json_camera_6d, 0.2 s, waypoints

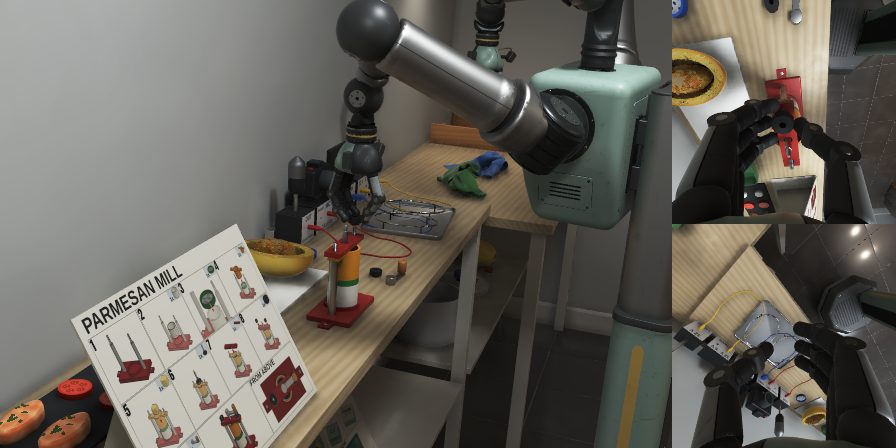R 375 -316 2298, -5 95 30, 56 28 -78, 24, tips 0 -22 144, 23 20 146, 0 20 146, -23 19 146. L 41 -21 1754, -5 95 30, 83 20 -51, 23, tips 0 20 145, 23 -14 145, 0 -21 147, -23 -13 145. Base. Camera 697, 5 -95 -30
{"right": {"position": [0.375, -0.316, 2.298], "rotation": [0.828, -0.125, 0.547, 0.558, 0.279, -0.781], "gripper": 0.024, "thumb": [0.000, -0.022, 0.144], "index": [0.023, 0.020, 0.146], "middle": [0.000, 0.020, 0.146], "ring": [-0.023, 0.019, 0.146]}, "left": {"position": [0.041, -0.021, 1.754], "rotation": [0.549, -0.223, 0.806, 0.834, 0.205, -0.512], "gripper": 0.023, "thumb": [0.000, 0.020, 0.145], "index": [0.023, -0.014, 0.145], "middle": [0.000, -0.021, 0.147], "ring": [-0.023, -0.013, 0.145]}, "base": [0.000, 0.000, 0.000]}

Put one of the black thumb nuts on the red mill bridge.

{"right": {"position": [0.375, -0.316, 2.298], "rotation": [0.828, -0.125, 0.547, 0.558, 0.279, -0.782], "gripper": 0.024, "thumb": [0.000, -0.021, 0.144], "index": [0.023, 0.019, 0.146], "middle": [0.000, 0.020, 0.147], "ring": [-0.023, 0.019, 0.146]}, "left": {"position": [0.040, -0.016, 1.755], "rotation": [0.549, -0.225, 0.805, 0.834, 0.214, -0.508], "gripper": 0.007, "thumb": [0.000, 0.014, 0.143], "index": [0.023, -0.014, 0.146], "middle": [0.000, -0.010, 0.143], "ring": [-0.023, -0.013, 0.145]}, "base": [0.000, 0.000, 0.000]}
